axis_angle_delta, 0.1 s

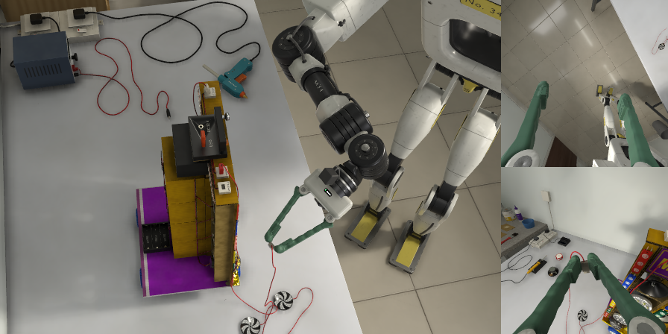R 854 -166 460, 88 -30 -38, -25 -95 18, 12. L 567 477 713, 4 0 -100, 0 -100 0, 124. Camera 1373 30 1580, -48 -25 -84, -53 85 5

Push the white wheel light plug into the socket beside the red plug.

right position: 1.0 -1.5 6.1; rotation: 0.06 -0.43 -0.90 13.4; gripper: 0.0
left position: 0.0 0.0 0.0; rotation: -0.97 -0.23 -0.02 0.1
